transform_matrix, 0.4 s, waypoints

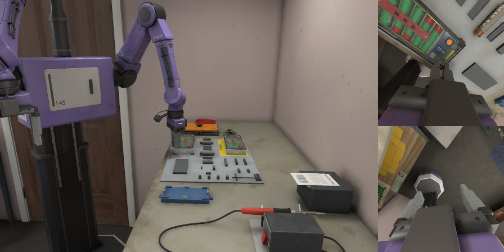R 415 -280 229, 0 0 -100, 0 -100 0, 94. L 324 329 49, -1 0 -100, 94 -35 -1, 12. Base. Camera 1125 -410 439, -67 69 -27, 72 70 -1
right matrix: 1.000 0.000 0.000 0.415 0.000 -1.000 -0.001 -0.280 0.000 0.001 -1.000 0.229; gripper: 0.094
left matrix: 0.352 0.936 -0.008 0.324 0.936 -0.352 0.004 0.329 0.001 -0.009 -1.000 0.049; gripper: 0.012
base: 0.000 0.000 0.000

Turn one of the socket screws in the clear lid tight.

right matrix: 1.000 0.000 0.000 0.415 0.000 -1.000 0.000 -0.280 0.000 0.000 -1.000 0.229
left matrix: -0.599 0.801 -0.005 0.324 0.801 0.599 0.003 0.329 0.005 -0.002 -1.000 0.049
